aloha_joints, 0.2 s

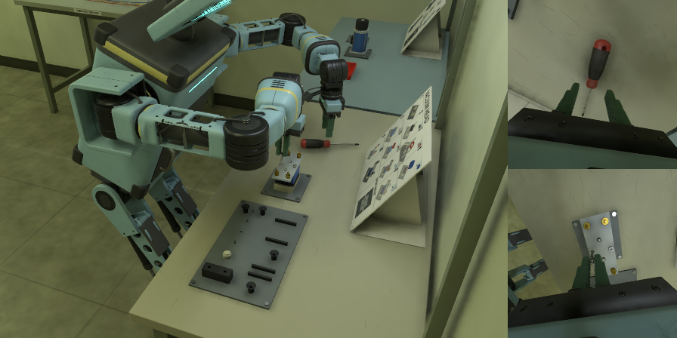R joints 114 9 -91 106 91 -88 8, 377 40 120, -1 2 -100, 100 -1 -1, 10. L joints 110 60 -95 113 86 -84 -101, 455 299 70, 0 0 -100, -44 90 0, 48. Torso joints 439. Base. Camera 694 -1068 856, -28 77 -57, 94 35 1
[1.922, 1.045, -1.653, 1.965, 1.500, -1.463, -1.765, 0.44, 1.995, 0.153, -1.581, 1.851, 1.595, -1.535, 0.140, 0.09, 0.439, 0.000, 0.000, 0.000]

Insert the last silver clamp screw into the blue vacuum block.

[1.922, 1.045, -1.653, 1.965, 1.499, -1.463, -1.765, 0.44, 1.986, 0.153, -1.590, 1.851, 1.584, -1.528, 0.140, 0.00, 0.439, 0.000, 0.000, 0.000]
